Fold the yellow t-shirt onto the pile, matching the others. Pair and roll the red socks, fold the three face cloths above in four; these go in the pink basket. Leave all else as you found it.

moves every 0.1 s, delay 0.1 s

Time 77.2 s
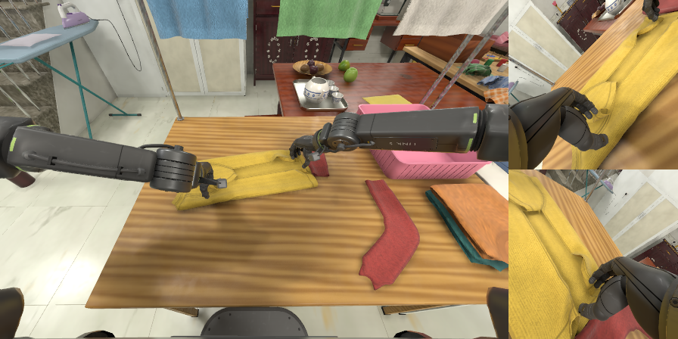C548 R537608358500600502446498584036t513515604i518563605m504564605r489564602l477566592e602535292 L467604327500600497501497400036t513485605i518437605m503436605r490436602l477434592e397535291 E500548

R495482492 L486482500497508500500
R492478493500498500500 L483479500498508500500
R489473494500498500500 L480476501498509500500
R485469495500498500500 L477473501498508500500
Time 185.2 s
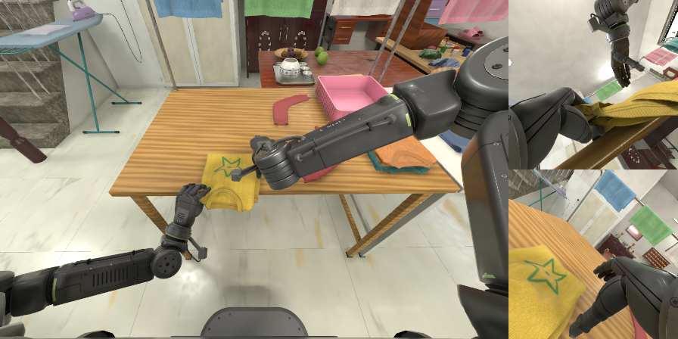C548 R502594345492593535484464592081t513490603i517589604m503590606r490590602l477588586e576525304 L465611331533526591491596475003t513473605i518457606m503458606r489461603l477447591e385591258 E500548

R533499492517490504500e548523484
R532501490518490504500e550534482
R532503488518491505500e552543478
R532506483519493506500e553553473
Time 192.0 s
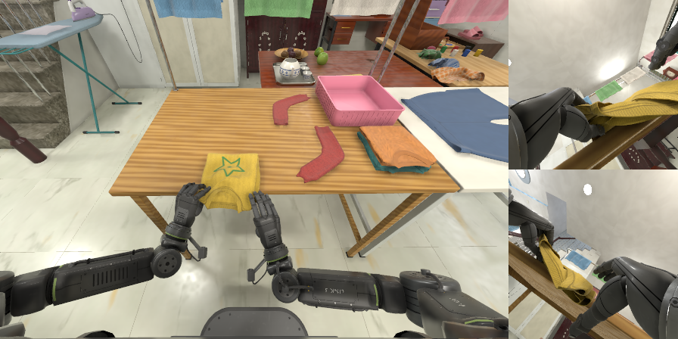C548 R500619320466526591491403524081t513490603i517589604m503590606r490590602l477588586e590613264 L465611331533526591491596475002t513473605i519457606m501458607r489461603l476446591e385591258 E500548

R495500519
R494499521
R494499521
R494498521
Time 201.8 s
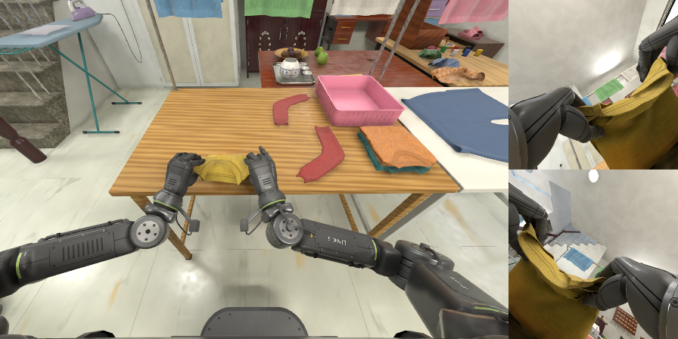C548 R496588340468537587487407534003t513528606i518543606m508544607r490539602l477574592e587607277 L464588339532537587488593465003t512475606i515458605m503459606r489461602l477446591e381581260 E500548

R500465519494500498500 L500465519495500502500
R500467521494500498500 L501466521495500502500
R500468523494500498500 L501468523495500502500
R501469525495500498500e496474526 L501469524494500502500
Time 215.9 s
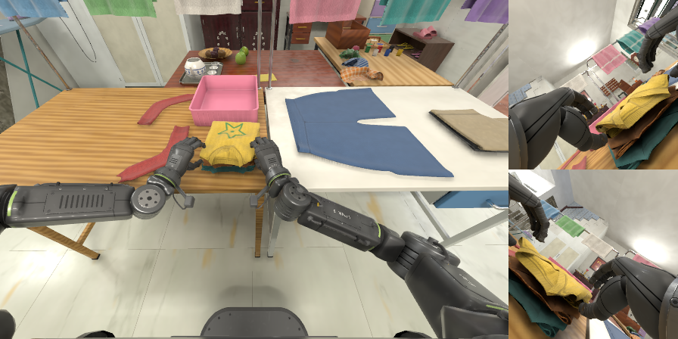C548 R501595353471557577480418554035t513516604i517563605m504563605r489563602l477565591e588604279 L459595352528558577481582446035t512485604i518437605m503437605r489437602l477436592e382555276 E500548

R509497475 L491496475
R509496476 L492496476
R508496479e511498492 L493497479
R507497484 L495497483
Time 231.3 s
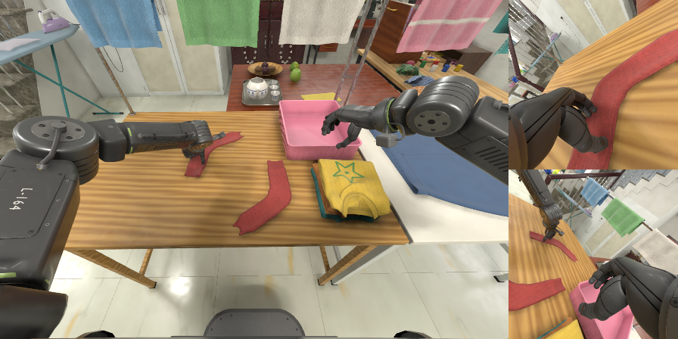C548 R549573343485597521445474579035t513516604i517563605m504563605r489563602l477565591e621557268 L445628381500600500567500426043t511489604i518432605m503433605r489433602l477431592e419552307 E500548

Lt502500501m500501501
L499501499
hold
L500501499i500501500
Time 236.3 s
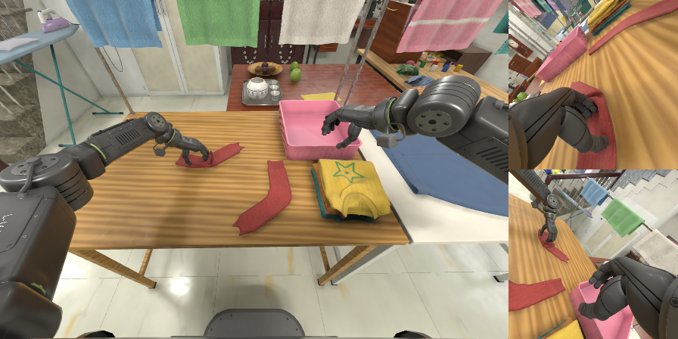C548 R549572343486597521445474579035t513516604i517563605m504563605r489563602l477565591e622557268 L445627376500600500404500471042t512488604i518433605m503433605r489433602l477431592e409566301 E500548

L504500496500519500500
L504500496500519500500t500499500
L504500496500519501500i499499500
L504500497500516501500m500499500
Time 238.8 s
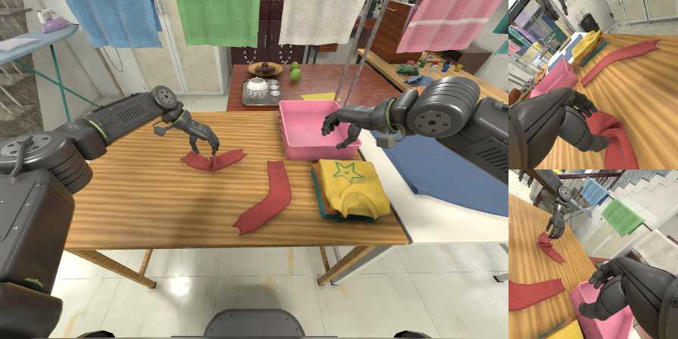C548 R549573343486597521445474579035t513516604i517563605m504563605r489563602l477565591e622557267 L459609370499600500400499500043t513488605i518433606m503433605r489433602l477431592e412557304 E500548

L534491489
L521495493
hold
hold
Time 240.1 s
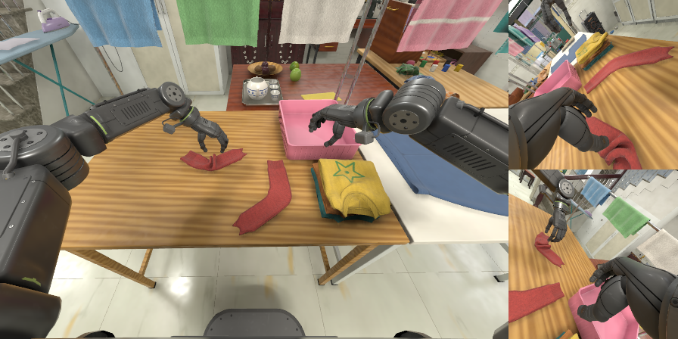C548 R542576351484596522444473578043t513512604i517567605m503567605r489567602l477569591e617561276 L464605369500600499400500497043t513488605i518433606m503433605r489433602l477431592e412554304 E500548

R465523532 L477504507
R464523531503499501500 L478504506501497500500
R464524530503499501500 L479505506
R463524529503498502500e467514527 L481506506500497500500
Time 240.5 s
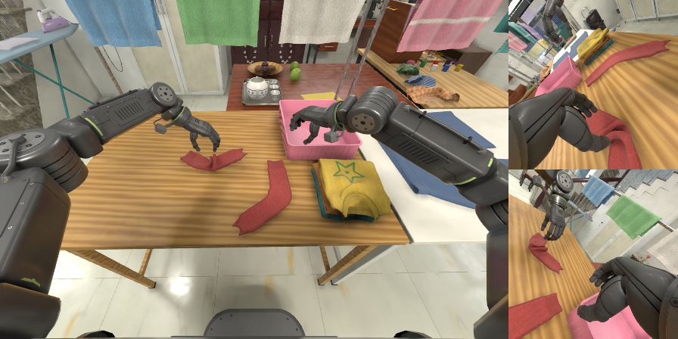C548 R531583361482595524443470577043t513512604i517567605m503567605r489568602l477569591e608566286 L457607371500600500400500495043t513488605i518433606m503433605r489433602l477431592e411555303 E500548

R463524528503498502500 L482506505
R463524527 L484506505500497500500
R463525526503499502500 L485506504
R462525525 L486507504500497500500
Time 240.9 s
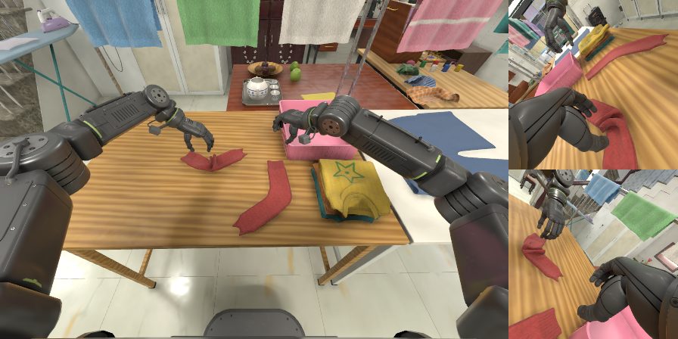C548 R520591370480595525442468575043t513512604i517567605m503567605r489568602l477569591e599571294 L452609374500600500400500492043t513488605i518433606m503433605r489433602l477431592e411557303 E500548

R462526525 L487508503500497500500
R462526524 L488510503500497500500
R461526523502500501500 L489511503500497500500
R461527522 L489512503501497500500
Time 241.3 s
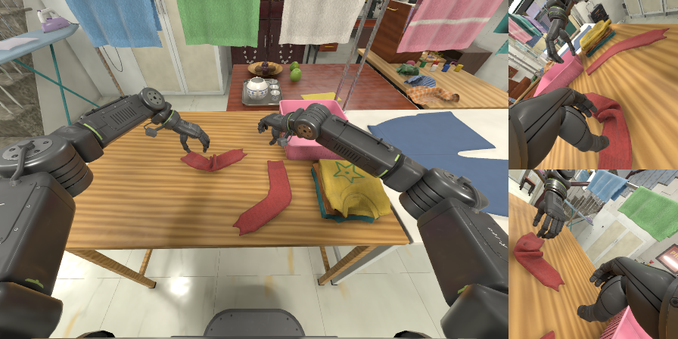C548 R509599379479594527442466574043t513512604i517567605m503567605r489568602l477569591e587575300 L448612375500600500401500489043t513488605i518433606m503433605r489433602l477431592e412558303 E500548

R460527521 L490512502
R460528520502500501500 L491513502500497501500
R460528519 L492514502500497501500
R460528518 L493515501500497500500
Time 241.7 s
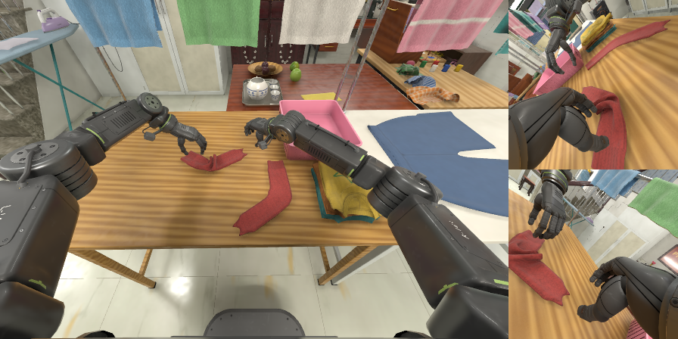C548 R496608386478594528442465573043t513512604i517567605m503567605r489568602l477569591e573579304 L444616376500600500401500486043t513488605i518433606m503433605r489433602l477431592e412561303 E500548

R461528517 L493516501500497500500
R465524514502500501500 L495514500
R472519511 L496511500500498500500
R482512506 L499507499
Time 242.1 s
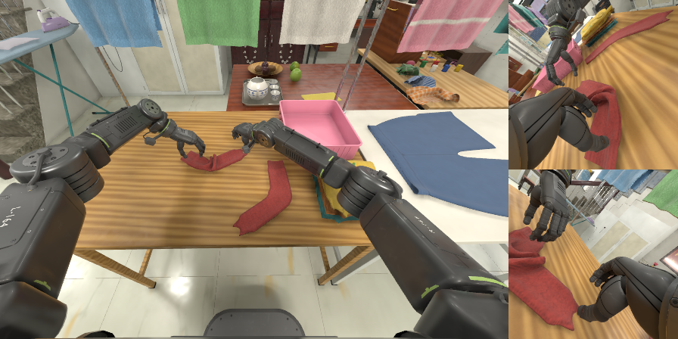C548 R484617391477593528442464573043t513512604i517567605m503567605r489568602l477569591e558581306 L442621377500600500401500483043t513488605i518433606m503433605r489433602l477431592e414563303 E500548

hold
R497501500
hold
hold
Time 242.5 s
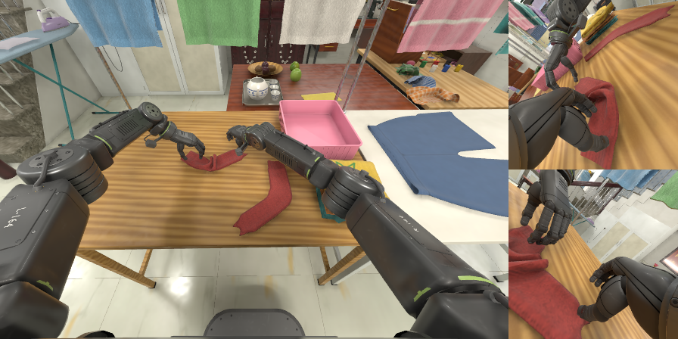C548 R480620393477593529442463573043t513512604i517567605m503567605r489568602l477569591e551581306 L441623378500600500402500482043t513488605i518433606m503433605r489433602l477431592e415565304 E500548

hold
R501499498
hold
L502498498
R501499497 L502498497
L502498497
hold
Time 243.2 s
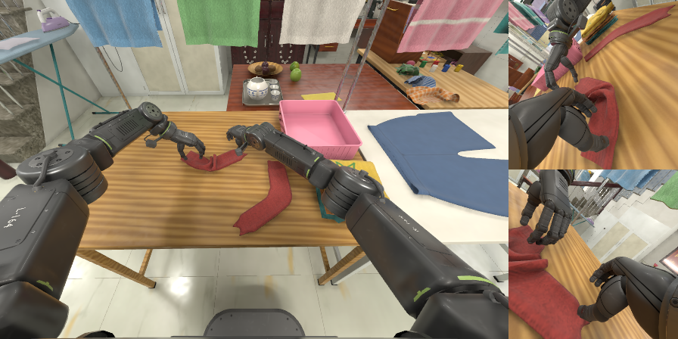C548 R480620393477593530442462573043t513512604i517567605m503567605r489568602l477569591e551581306 L442623377500600500402500482043t513488605i518433606m503433605r489433602l477431592e415565304 E500548

R501499498
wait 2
R501500498 L501500498
R501502498 L501502498
R501505498 L501505498
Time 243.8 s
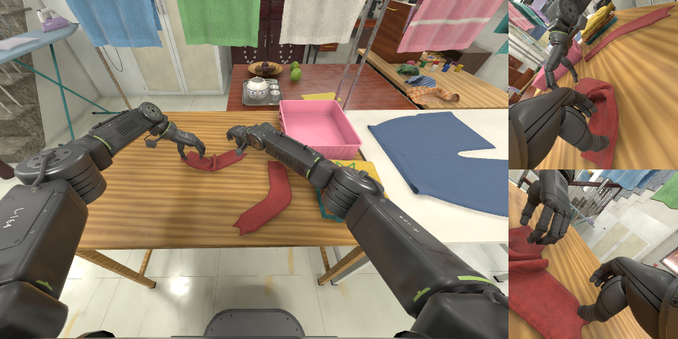C548 R480620393477593530442462573043t513512604i517567605m503567605r489568602l477569591e551581306 L442623377500600500402500482043t513488605i518433606m503433605r489433602l477431592e414564303 E500548

R502508498 L501507499501500501500
R502509498500501500500 L501508499
R502510498 L501509499
R501508498 L501508498
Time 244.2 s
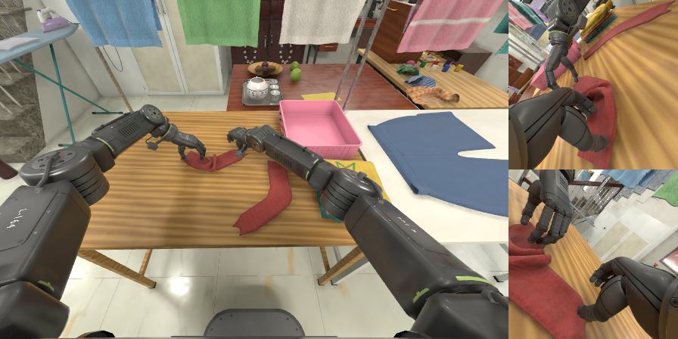C548 R480623393477593530443463573043t513512604i517567605m503567605r489568602l477569591e551582306 L442625378500600500402500482043t513488605i518433606m503433605r489433602l477431592e415566303 E500548

R501506498 L501506498
hold
L501501498
R501501498
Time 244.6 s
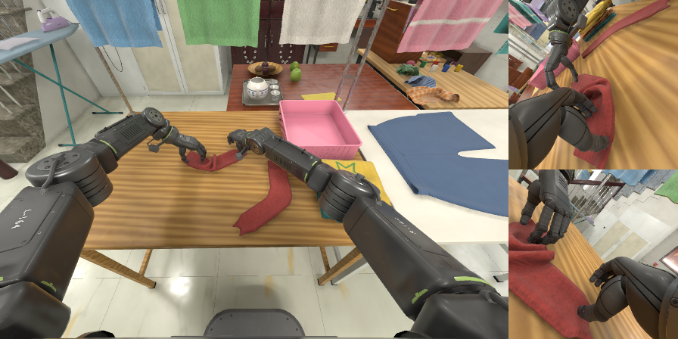C548 R480625393477593530443462573043t513512604i517567605m503567605r489568602l477569591e550583306 L442627378500600501402500482043t513488605i518433606m503433605r489433602l477431592e416567304 E500548

hold
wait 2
R504500495t500498501e506499501
R507500491500501500500 Li500500499
R512501485500503500500
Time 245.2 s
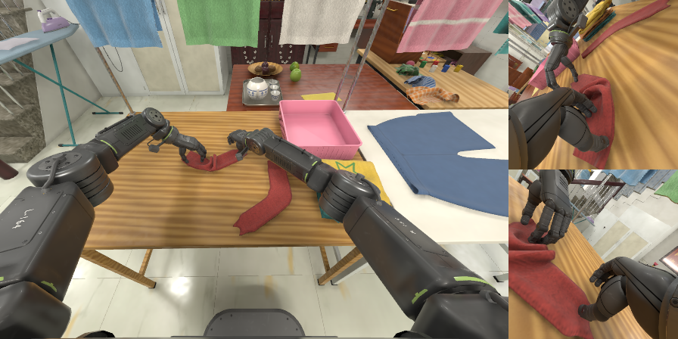C548 R480625393477593530443463573041t513513604i517567605m503567605r489568602l477569591e550583306 L442627378500600501402500482043t513488605i518433606m503433605r489433602l477431592e416567304 E500548

R515501479500504500500 Lt500500499
R516501476500505500500t500495500 Lm501500500
R515501474500505500500
R512501473500505500500t500494500 Li500500501
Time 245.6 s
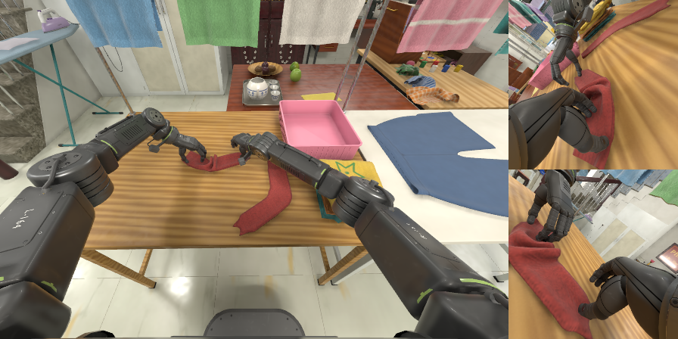C548 R484625387479593530446463575040t513514605i517567605m503567605r489568602l477569591e558586304 L442627378500600501402500482043t513488604i518433605m504433605r489433602l477431592e416567304 E500548

R510500472500505501500t500493500
R508500471500505501500 Lt500500501
R506501471500505501500t500493500
R504501470500505500500 Lm499499501
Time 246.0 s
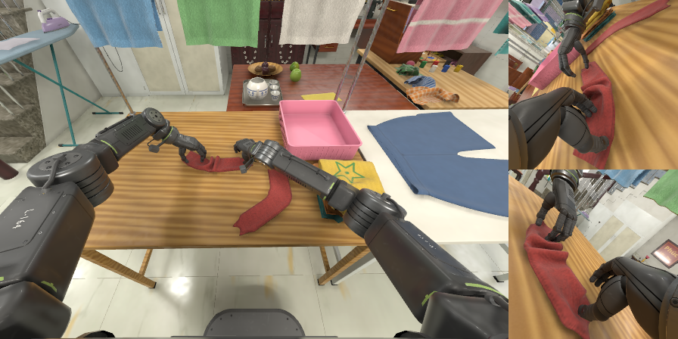C548 R487625379480593531450463578042t512512605i517567605m503567605r489568602l477569591e565592300 L442627378500600501402500482043t513489604i518433606m504433605r489433602l477431592e416567304 E500548

R503501470500505500500
R502501470500505500500e510513488
R501501470500505500500t501494500
R500501470500505500500
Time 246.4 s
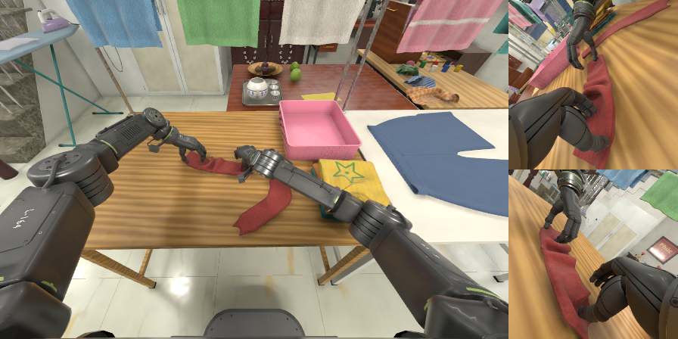C548 R488625371482593533454463581043t512511604i517567605m503567605r489568602l477569591e569597296 L442627378500600501402500482043t513489605i518433606m503433606r489433602l477431592e416567304 E500548

R497501470500505500500
R493501470500505500500 Lm500499500
R491501471500504500500
R488501472500504500500
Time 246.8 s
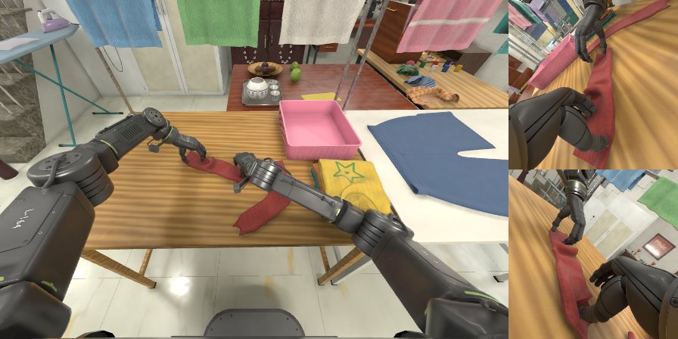C548 R487625362483593533458463583044t512511604i517567605m503567605r489568602l477569591e570601292 L442627378500600501402500482043t513489605i518433606m503433605r489433602l477431592e416567304 E500548

R487501473500504500500t502496500 Lt500500499
R485501474500504500500 Li500500499
R484501475
R482501476500503500500
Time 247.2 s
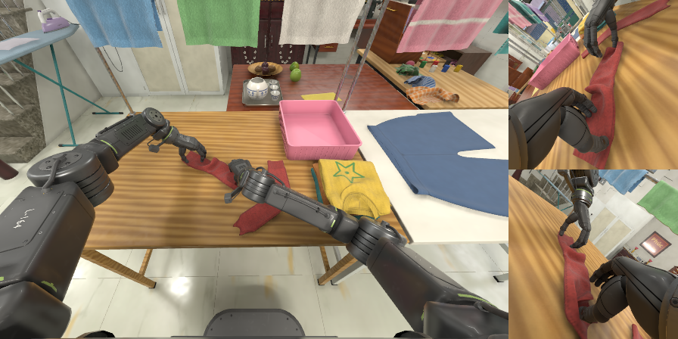C548 R483625354485593534462463585044t512510604i517567605m503567605r489568602l477569591e568604289 L442627378500600501402500482043t513488604i518433605m503433605r489433602l477431592e416567304 E500548

R480501477
R478501479500503500500t502497501e481507497 Lt500500501i500500501
R477501480500503501500e479506497 Le504497502
R476501482500503501500t502497501
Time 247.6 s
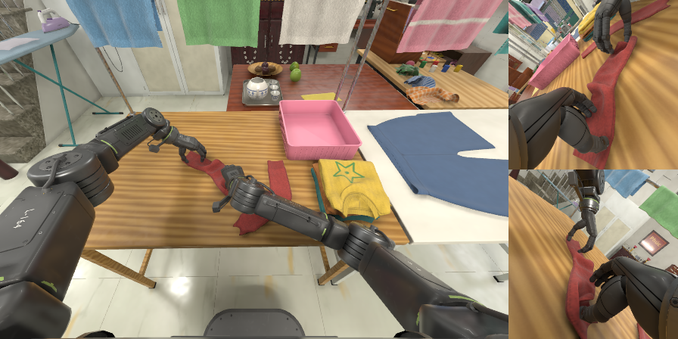C548 R477625348486593534464463586044t512511604i517567605m503567605r489568602l477569591e563607288 L442627378500600501402500482043t513489604i518433605m503433605r489433602l477431592e416567304 E500548

R476501484500503500500
R478501487500503500500
R482501490t503497500
R488501493
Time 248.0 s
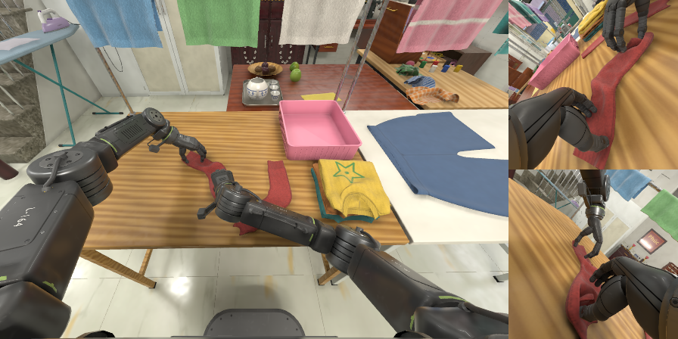C548 R470625343487593534467463587044t512511605i517567605m503567605r489568602l477569591e556609287 L442627378500600501402500482043t513488605i518433606m503433605r489433602l477431592e417566305 E500548

hold
hold
hold
hold
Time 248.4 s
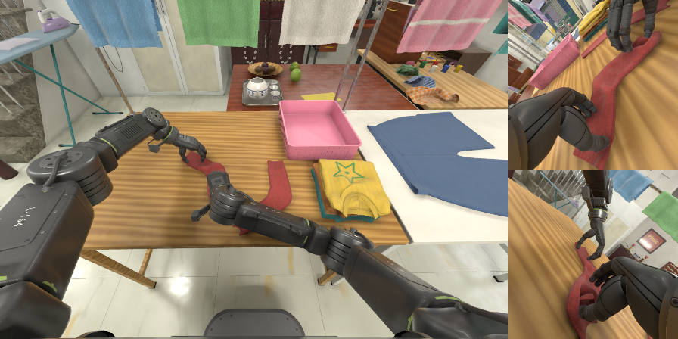C548 R467625342487593534467463587043t513511605i517567605m503567605r489568602l477569591e553609287 L442627378500600501402500482043t513488605i518433606m503433605r489433602l477431592e417566305 E500548

Re501498503 Lt500500499i500500499
Rt501497500e506487514
Re511474526
Re513462535
R501501500e511455538 Li500500501
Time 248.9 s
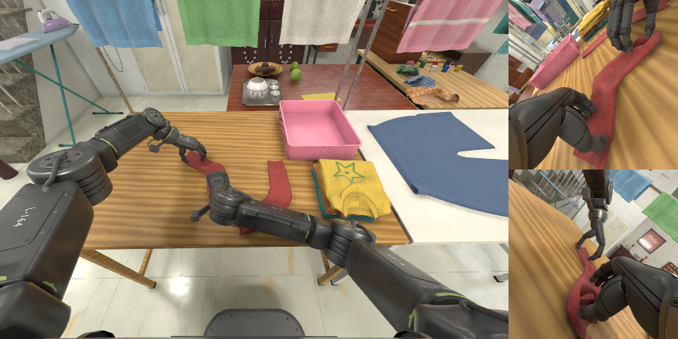C548 R467625342487593535467463587043t513511605i517567605m503567605r489568602l477569591e554606290 L442627378500600501402500482043t513488604i518433605m503433605r489433602l477431592e417566304 E500548

Re508450537 Lt500500501
R502501500500502500500t501498500e503457529 Lm501500500
R503502499499504500500e498472518
R503502498499507500500e494485509
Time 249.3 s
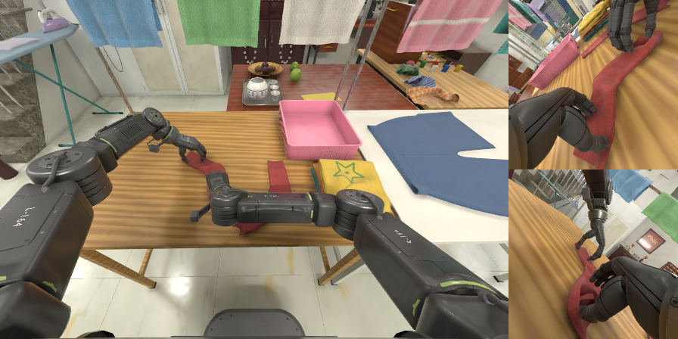C548 R467625342487593535468463587043t513511604i517567605m503567605r489568602l477569591e557592301 L442627378500600501402500482043t513489605i518433606m504433605r489433602l477431592e416566304 E500548

R498501493498509501500e485471515
R499502492498511500500t500497500e472432528
R501502493498513500500t500496500e459410530 Lm499499500
R505502496498516499500e452407522
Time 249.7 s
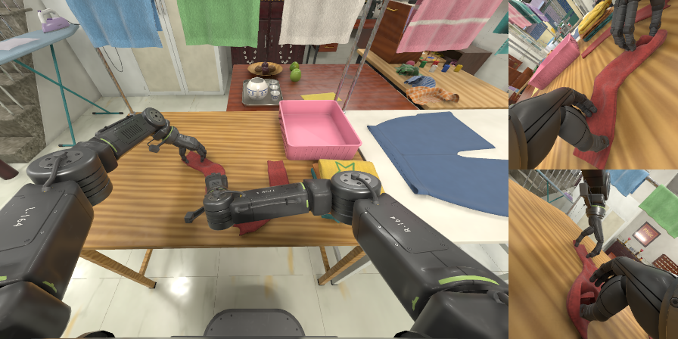C548 R466625339489593534476464590041t513514604i517567605m503567605r489568602l477569591e553583306 L442627378500600501402500482043t513489605i518433606m504433605r489433602l477431592e416566304 E500548

R507502496497517498500t501494500e450420509 Lt500500499i500500499
R506501495497517498500t501492501e451437500
R504500493497515499500t500491501e457455494
R503498493498512499500t499490501e469466493
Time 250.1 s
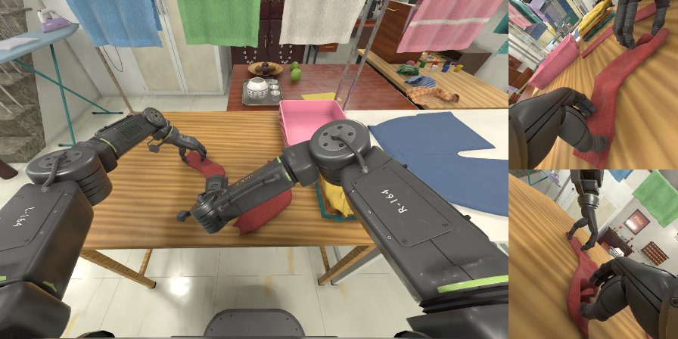C548 R468625338496594533491467594039t514515604i517567605m503567605r489568602l477569591e539556311 L442627378500600501402500482043t513488604i518433605m503432605r489433602l477431592e417566304 E500548

R502491493t499490500e483475495
R503485493499502499500t499491500e496480498 Lm500501500
R503479493499498500500t499494500 Lt500500501i500500501
R504477494498495500500t499503500
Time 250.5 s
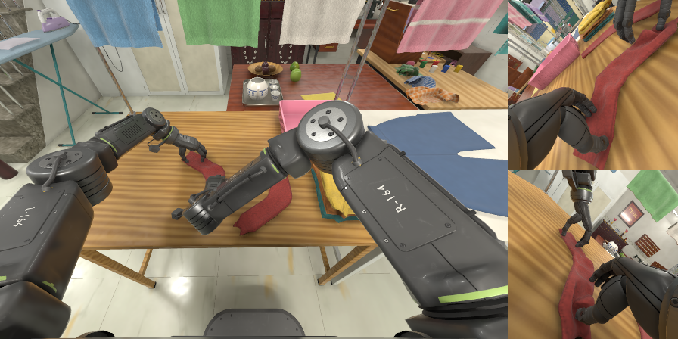C548 R469623337499595531499469595049t513506604i517567605m503567605r489568602l477569591e532547310 L442627378500600501402500482043t513489604i518433605m503433605r489433602l477431592e417566304 E500548

R505479493497493500500t500506500e518487503
R508481493497491499500t500506500e524491504 Lm500500501
R510483492496490499500e530495505
R513483492496490499500
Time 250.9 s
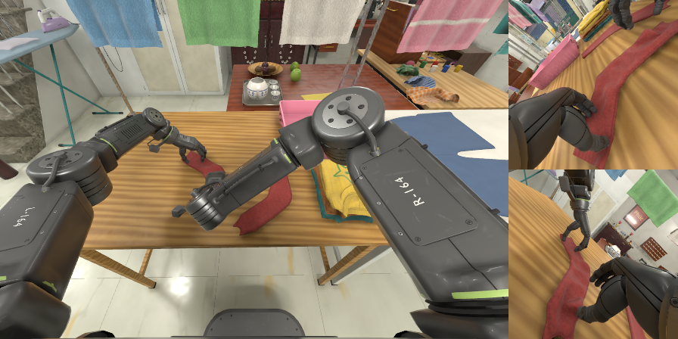C548 R471617335497596529492471595044t513510604i517567605m503567605r489568602l477569591e537542310 L442627378500600501402500482043t513488605i518433606m503433605r489433602l477431592e417566304 E500548

R515484492496490499500
R517485491496490499500
R519487490496490499500
R521488489495490499500 Lm500499500
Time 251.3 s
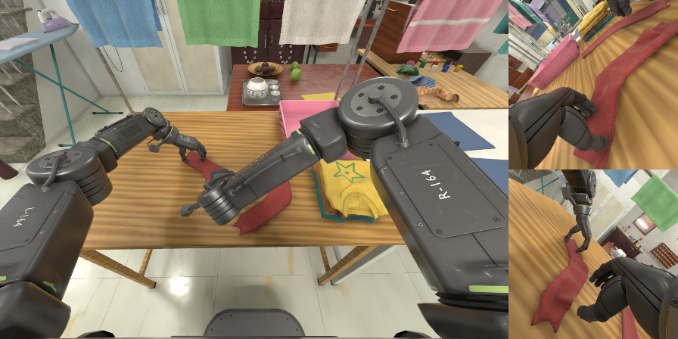C548 R475612332496597524481476595043t513511604i517567605m503567605r489568602l477569591e546539311 L442627378500600501402500482043t513488605i518433606m503433606r489433602l477431592e417566304 E500548

R524489488495490499500
R524491488496491500500 Lt500500499
R522493489496492500500
R517496491497494500500
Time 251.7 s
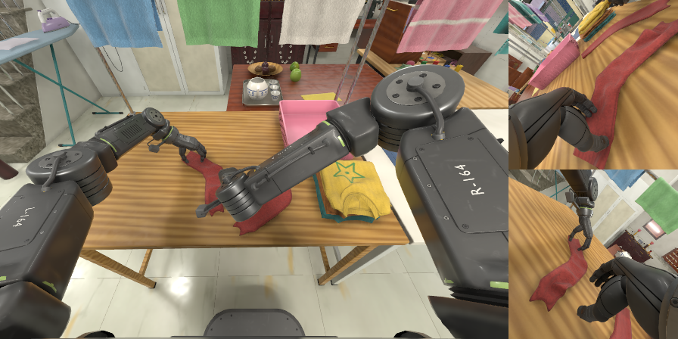C548 R482609329494598519471480594043t513511604i517567605m503567605r489568602l477569591e556535311 L442627378500600501402500482043t513488604i518433606m503433605r489433602l477431592e416566304 E500548

R511497494 Li500499499
hold
Lt500500501
Lm500499500
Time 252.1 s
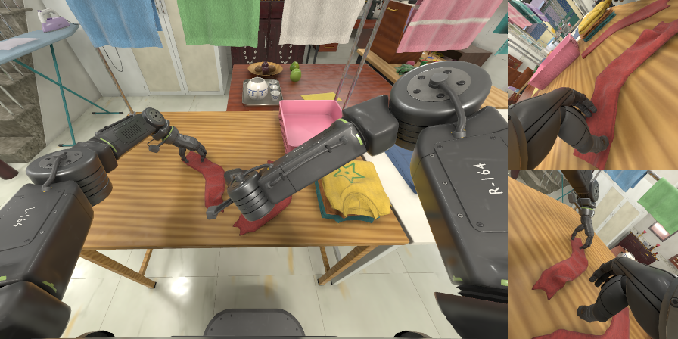C548 R485608327493598517467482593043t513511604i517567605m503567605r489568602l477569591e562534310 L442627378500600501402500482043t513489604i518433605m503433605r489433602l477431592e416566304 E500548

Li500500501
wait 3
R501500501
hold
R501500501 Lt500501499
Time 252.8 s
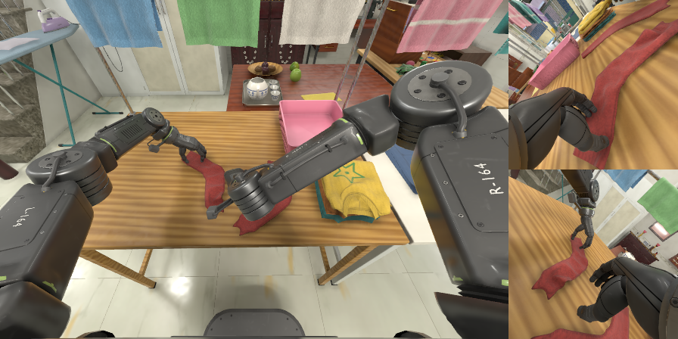C548 R485608327493598517467482593043t513511604i517567605m503567605r489568602l477569591e562534310 L442627378500600501402500482043t513488605i518433606m503433605r489433602l477431592e416566304 E500548

Li500501499
hold
hold
hold
R505501495499497499500t500502500i500499500m500499500r500498500l500499500 L501490498t500498500m500500501r500504500l500503500
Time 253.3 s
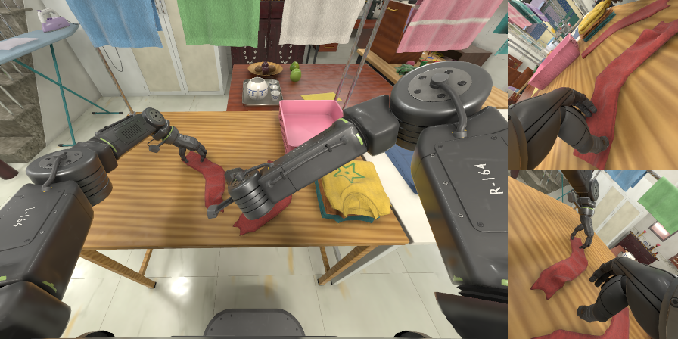C548 R485608327494598517467482593043t513511604i517567605m503567605r489568602l477569591e562534310 L442627378500600501402500482043t512489604i518433605m503433605r489433602l477431592e416566304 E500548

R509503491498493499500t500507500i500497500m500498500 L502479497t501491500i500504500m500502500r500505500l500505500
R514504486496489498500t500502500i500499500m500499500r500499500 L503466496t501486499i500507500m500504499
R517505483495486497500 L505459495t501485498i500508500m500505499r500504500l500504500
R516505483496487497500t500498500 L511461493499501500500t499505501i500498501m500500501r500497500l500497500
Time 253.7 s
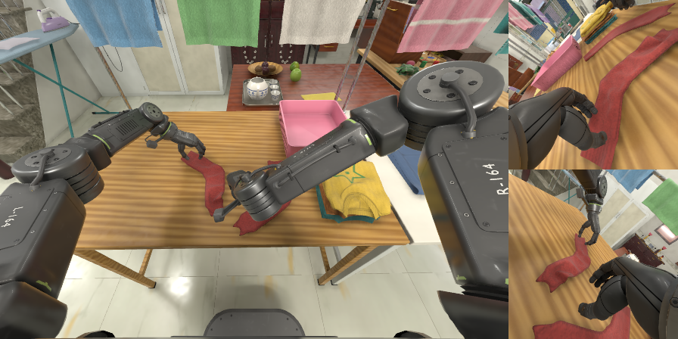C548 R488609325494599514460485590038t513515604i517565605m504566605r489566602l477568591e565533309 L442622377499600501402500482030t513479604i518438605m503435605r489437602l477436592e414564303 E500548

R512505487497490498500 L514470493m500498501
hold
Li500498500
hold
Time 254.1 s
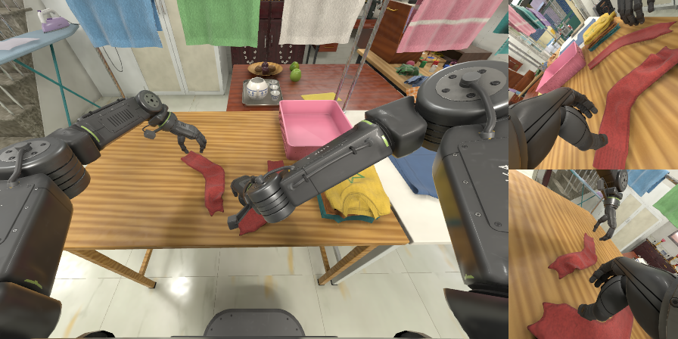C548 R491611321495599510451489586040t513513604i517566605m504566605r489566602l477568591e570533308 L445613376499600500402499483038t512486605i518435606m503434606r489434602l477432592e410559302 E500548

L501498498
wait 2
R501500498500499500500 L509496497
R502500498 L518492495
R503500497499498499500 L532488492500501500500
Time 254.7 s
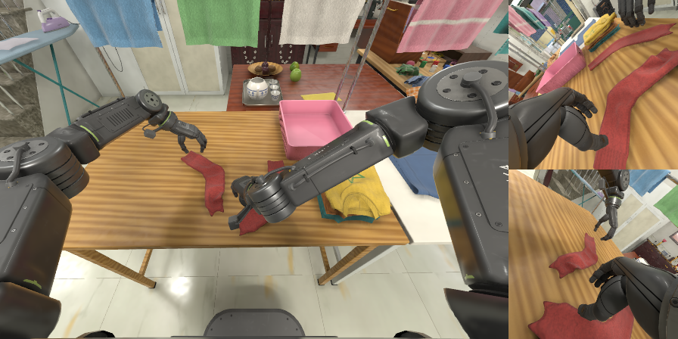C548 R491611321495599510450489586040t513513604i517566605m504566605r489566602l477568591e571533308 L446612376500600500402499483039t512487605i518435606m503434606r489434602l477432592e410558302 E500548

R504501496498497499500 L543485490
R504501495498496499500 L550485489
R504502495498496499500 L553486489500501500500e512492507
R504502495498496499500 L555488489501502499500e514491507
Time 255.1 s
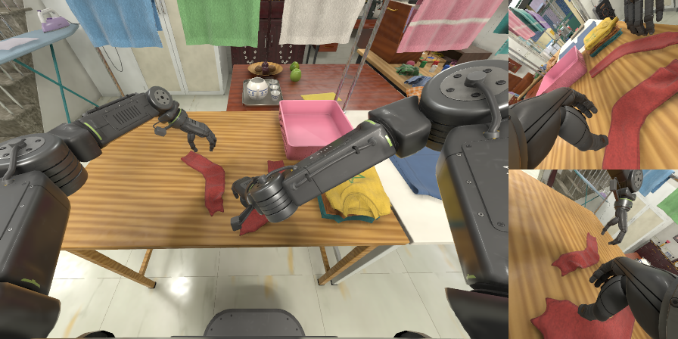C548 R492611320496600508448491585040t513513604i517566605m504566605r489566602l477568591e572533308 L457609373499600499401499483040t512487605i518435606m503434606r489434602l477432592e411557303 E500548

R504503495497496499500 L555490489
R504503495497496499500 L555494489
R504503495498496499500 L555496490500502500500
R504503495498496499500 L558499490
